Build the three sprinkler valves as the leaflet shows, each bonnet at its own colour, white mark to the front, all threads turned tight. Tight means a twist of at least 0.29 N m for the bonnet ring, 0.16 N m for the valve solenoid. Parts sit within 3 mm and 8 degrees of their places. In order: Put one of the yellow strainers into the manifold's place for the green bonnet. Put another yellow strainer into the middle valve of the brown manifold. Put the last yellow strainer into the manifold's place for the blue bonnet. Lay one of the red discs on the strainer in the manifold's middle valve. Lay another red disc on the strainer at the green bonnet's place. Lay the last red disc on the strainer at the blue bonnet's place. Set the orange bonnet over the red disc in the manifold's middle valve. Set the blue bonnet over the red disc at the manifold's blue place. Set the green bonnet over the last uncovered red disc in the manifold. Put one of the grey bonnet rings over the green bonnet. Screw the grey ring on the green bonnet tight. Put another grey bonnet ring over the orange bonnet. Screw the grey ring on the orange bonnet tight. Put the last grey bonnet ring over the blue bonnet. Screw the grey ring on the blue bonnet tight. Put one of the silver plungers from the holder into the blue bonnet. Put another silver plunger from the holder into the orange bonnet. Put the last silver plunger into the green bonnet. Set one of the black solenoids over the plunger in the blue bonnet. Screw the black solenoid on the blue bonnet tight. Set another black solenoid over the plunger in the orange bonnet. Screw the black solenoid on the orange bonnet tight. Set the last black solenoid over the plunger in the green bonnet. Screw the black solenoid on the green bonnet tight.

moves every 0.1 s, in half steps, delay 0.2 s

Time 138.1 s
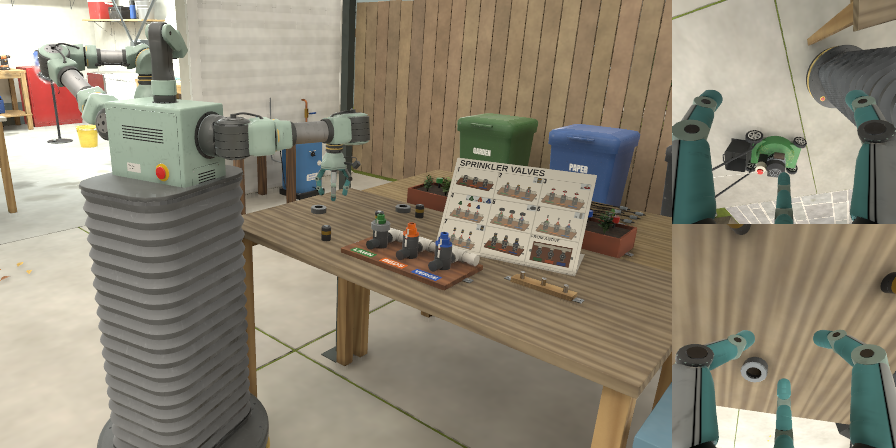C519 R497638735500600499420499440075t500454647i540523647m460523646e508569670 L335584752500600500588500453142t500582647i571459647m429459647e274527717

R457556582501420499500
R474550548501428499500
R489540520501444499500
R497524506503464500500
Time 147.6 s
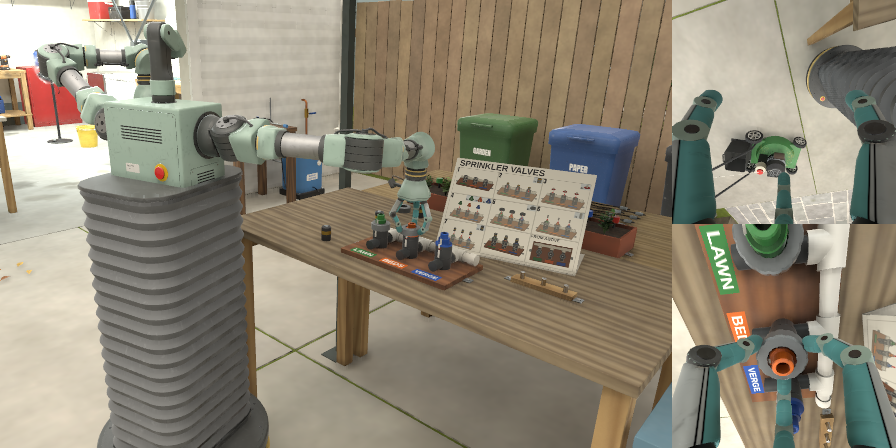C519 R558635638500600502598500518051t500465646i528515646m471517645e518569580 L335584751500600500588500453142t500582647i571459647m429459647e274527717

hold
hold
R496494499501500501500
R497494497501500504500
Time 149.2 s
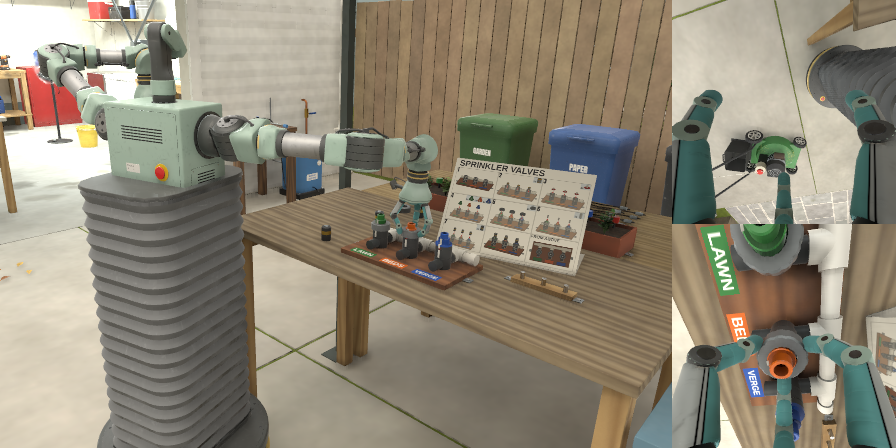C519 R558637638496600503598503518051t500465646i528516646m471517645e518569581 L335584751500600500588500453142t500582647i571459647m429459647e274527717

hold
hold
R497500494499548504500
R497500494496594504500
R497500494494632506500
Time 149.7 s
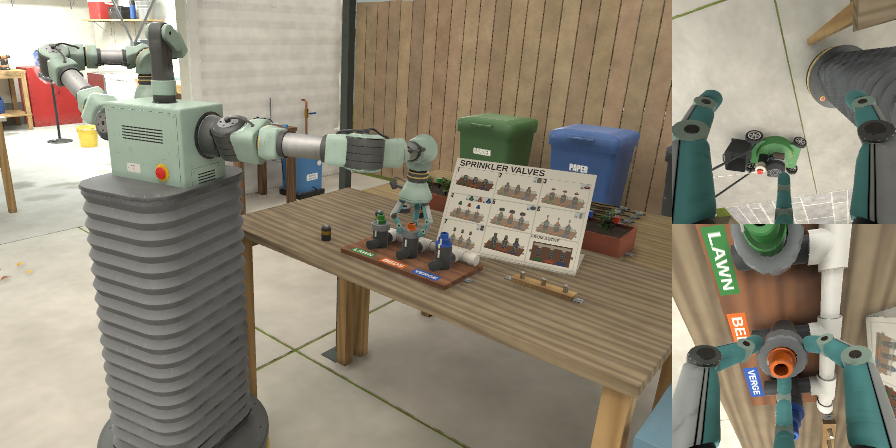C519 R558637638497600503598503518051t500465646i528515646m471517645e518569580 L335584751500600500588500453142t500582647i571459647m429459647e274527717

R499500496494644506500
R499500496496648504500i471486486m526482488
R499500496496648504500
R497500497494648506500
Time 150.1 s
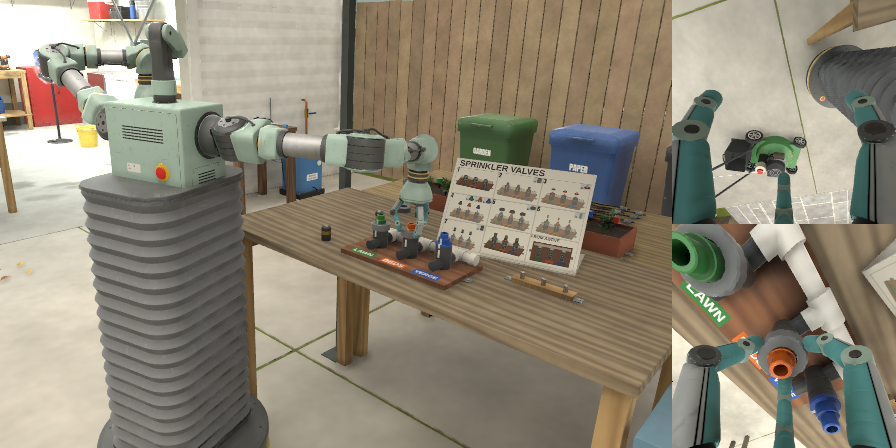C519 R559637638496600502586505449051t500465646i528515645m472517645e518569581 L335584751500600500588500453142t500582647i571459647m429459647e274527717

R497500497494646506500
R497500497494646506500
R497500497494646506500
R497500497494648506500
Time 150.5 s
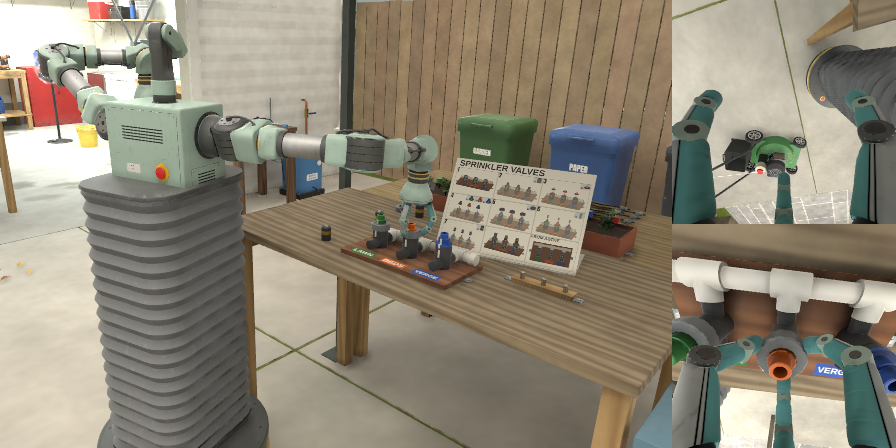C519 R559637637496600502519503402051t500465646i527516645m470517646e518569580 L335584751500600500588500453142t500582647i571459647m429459647e274527717

R497500500494648506500
R497500500493646504500i474484487m529482486
R497500500493646504500
R499500499493646504500
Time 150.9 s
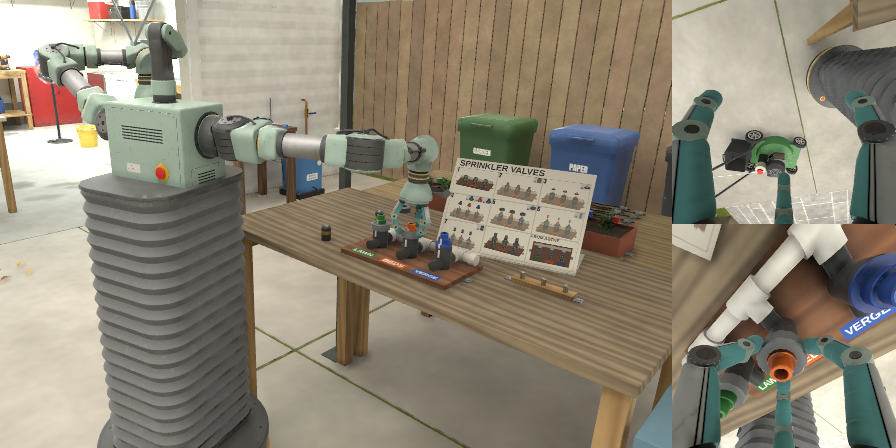C519 R558638637496600503439500421051t500466646i526517645m469517646e518569580 L335584751500600500588500453142t500582647i571459647m429459647e274527717

R500500500494646506500
R500500500494646506500
R500500500494646506500
R501500499494648506500
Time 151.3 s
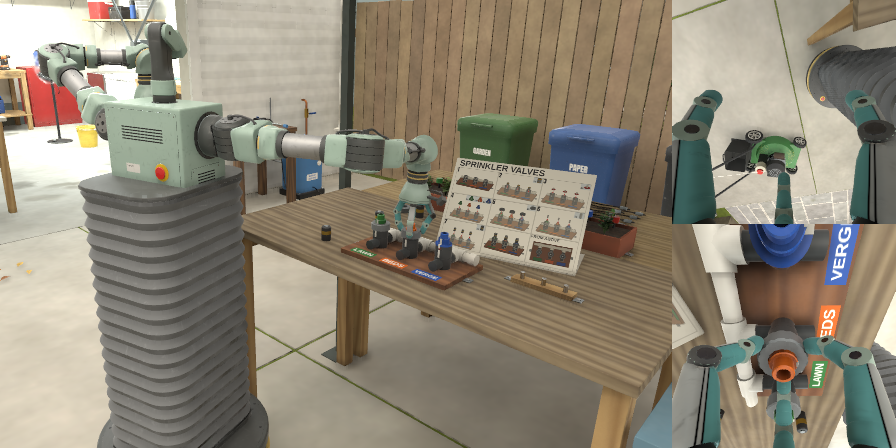C519 R558638637496600503400496493051t500466645i527517645m470518646e518569580 L335584751500600500588500453142t500582647i571459647m429459647e274527717

R501500499494638506500t500516495i479486490m523485490
R501500499496594504500t500505499i492495498m508494498
R501500499499536501500t500499500i500500499m499500500
R501500499501462499500t500498500i501501499m498500500
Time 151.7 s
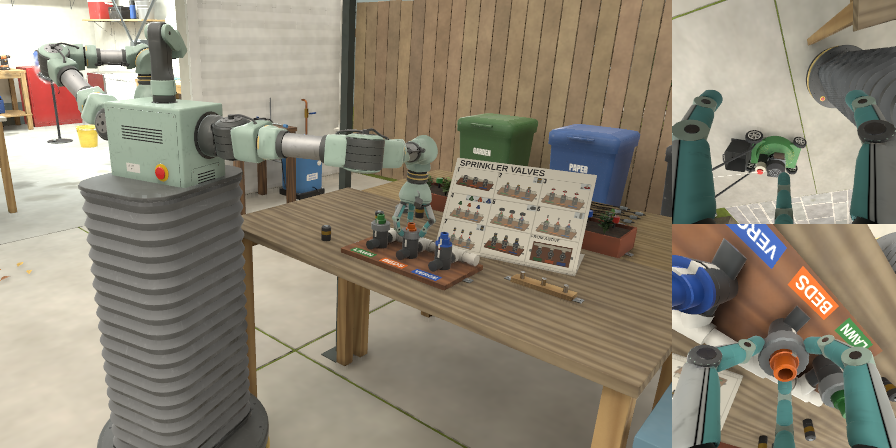C519 R558638637496600503427495568051t500467645i528517646m470519646e518569580 L335584751500600500588500453142t500582647i571459647m429459647e274526717

R501500499504404499500t500496500i501501499m496500500
R500498497506368497500t500496500i502501500m497501500
R499498499507354496500
R496496499507352496500t500499500i501500500
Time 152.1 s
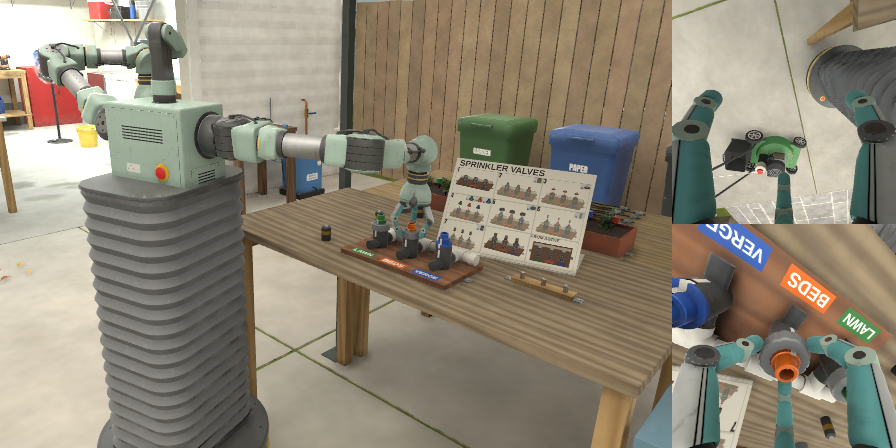C519 R558638637496600503415495552058t500464645i530520646m467519646e518569580 L336584751500600500588500453142t500582647i571459647m429459647e274527717

R496496499507350496500i502500500
R496496499507350496500t500499500i503500500m499500500
R499496499507350496500t500499501
R499498499507352496500t500498501
